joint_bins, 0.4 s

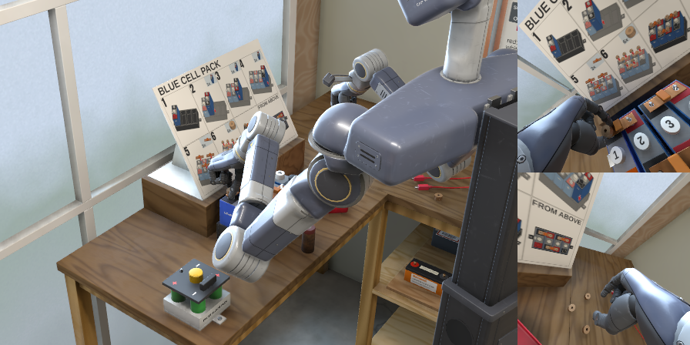R joints 25 44 -25 79 7 -83 18, 624 -296 172, 0 0 -100, 96 -29 0, 16, tips 15 25 124, 16 69 125, 7 43 74, -10 40 66, -21 39 60. L joints 27 41 -61 97 7 -93 54, 539 134 144, 0 0 -100, -96 -29 0, 1, tips 3 -35 124, 28 -57 126, 7 -45 70, -10 -42 62, -22 -41 56. Torso joints 631. Base. Camera -666 954 1085, 68 -51 -52, -60 -80 1

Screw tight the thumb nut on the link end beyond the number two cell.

128 128 128 128 128 128 128 43 128 128 128 128 128 128 128 128 128 128 128 128 128 128 128 128 128 128 128 128 128 128 35 139 134 128 117 122 128 128 128 128 128 128 128 128 128 128 128 128 128 128
